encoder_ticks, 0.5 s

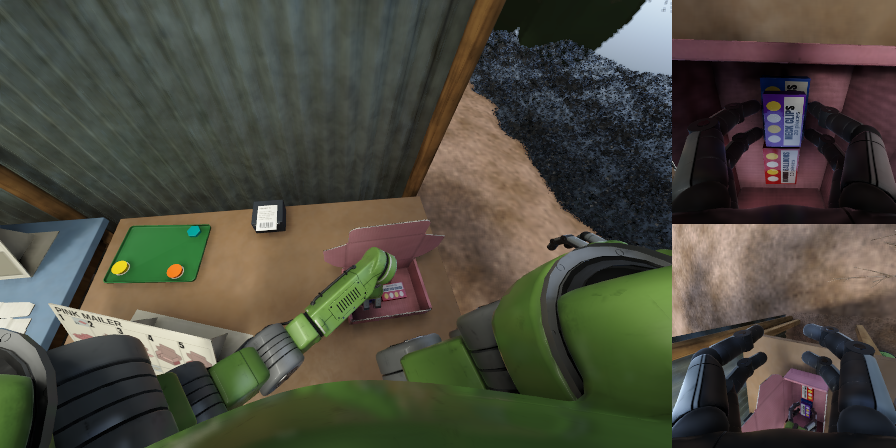R joints 82 -26 77 79 150 146 -123, 247 -577 325, 47 -17 -87, -88 0 -47, 43, tips 18 -30 146, 18 30 147, -18 30 147, -18 -29 147. L joints -57 -5 35 61 143 112 20, 307 -146 34, 0 0 -100, 100 0 0, 52, tips 18 34 146, 18 -34 146, -18 -34 146, -18 34 146. Torso joints 798. Base. Camera 99 -12 850, 52 -7 -85, -14 -99 0
2977,1752,2928,2941,3750,3707,652,43,18,-30,146,18,30,147,-18,30,147,-18,-29,147,1405,1995,2452,2744,3677,3324,2276,52,18,34,146,18,-34,146,-18,-34,146,-18,34,146,798,0,0,2048

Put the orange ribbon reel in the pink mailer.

2977,1752,2928,2942,3750,3707,652,44,19,-30,147,18,30,146,-18,30,147,-18,-30,146,1406,1965,2518,2772,3625,3419,2223,61,18,40,146,18,-38,146,-18,-39,146,-18,39,146,798,0,0,2048
